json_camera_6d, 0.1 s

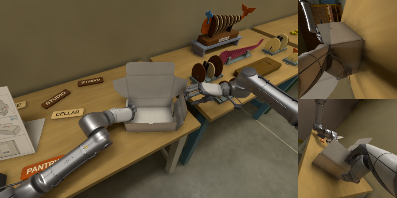R 199 10 718, -63 46 63, -78 -42 -47, 40, tips 14 23 134, 25 79 136, 6 79 135, -11 79 132. L -110 55 758, -2 -27 96, -100 2 -1, 5, tips 17 -40 133, 24 -61 134, 6 -62 134, -11 -61 131. Base. Head 0 47. Camera 636, 0 -68 -73
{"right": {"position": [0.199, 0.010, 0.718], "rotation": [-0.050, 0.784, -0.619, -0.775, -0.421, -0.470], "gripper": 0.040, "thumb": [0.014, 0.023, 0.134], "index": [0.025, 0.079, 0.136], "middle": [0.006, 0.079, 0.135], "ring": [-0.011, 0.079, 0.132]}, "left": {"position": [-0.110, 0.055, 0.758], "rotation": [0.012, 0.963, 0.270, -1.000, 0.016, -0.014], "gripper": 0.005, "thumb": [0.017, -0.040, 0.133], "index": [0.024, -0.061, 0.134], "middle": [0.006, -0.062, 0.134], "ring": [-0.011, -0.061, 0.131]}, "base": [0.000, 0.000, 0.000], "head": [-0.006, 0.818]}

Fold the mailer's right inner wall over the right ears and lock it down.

{"right": {"position": [0.173, 0.007, 0.715], "rotation": [-0.087, 0.801, -0.592, -0.758, -0.439, -0.482], "gripper": 0.039, "thumb": [0.014, 0.023, 0.134], "index": [0.025, 0.079, 0.136], "middle": [0.006, 0.078, 0.135], "ring": [-0.011, 0.079, 0.132]}, "left": {"position": [-0.111, 0.059, 0.764], "rotation": [0.014, 0.962, 0.273, -1.000, 0.018, -0.013], "gripper": 0.000, "thumb": [0.017, -0.056, 0.127], "index": [0.023, -0.055, 0.132], "middle": [0.006, -0.058, 0.132], "ring": [-0.011, -0.057, 0.130]}, "base": [0.000, 0.000, 0.000], "head": [-0.003, 0.819]}
